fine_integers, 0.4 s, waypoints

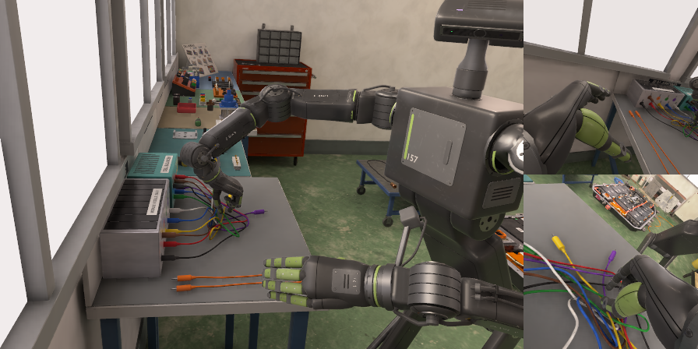R 448 -389 40, 0 -14 -99, -100 2 0, 4, tips 15 33 124, 15 61 125, 7 43 74, -10 40 66, -21 40 60. L 526 161 191, -2 -85 -53, -96 17 -23, 96, tips 15 12 123, 21 -106 124, 4 -106 125, -13 -107 122, -28 -104 102. Base. Camera 872 685 602, -42 -83 -36, -90 42 6
44841,-38931,3991,21219,-21718,1551,402,1528,3311,12432,1544,6077,12550,662,4348,7373,-992,4030,6587,-2150,3951,5990,52575,16092,19123,13809,-18747,10213,9600,1505,1199,12309,2111,-10567,12423,400,-10620,12530,-1256,-10691,12154,-2816,-10436,10223,0,0,0

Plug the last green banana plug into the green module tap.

45201,-38137,2484,21113,-21797,1534,424,1541,3238,12473,1522,6080,12546,656,4385,7364,-994,4034,6603,-2127,3951,5993,52619,16156,19090,13814,-18748,10203,9600,1503,1195,12310,2112,-10563,12425,400,-10616,12531,-1257,-10692,12153,-2816,-10434,10224,2,4,3
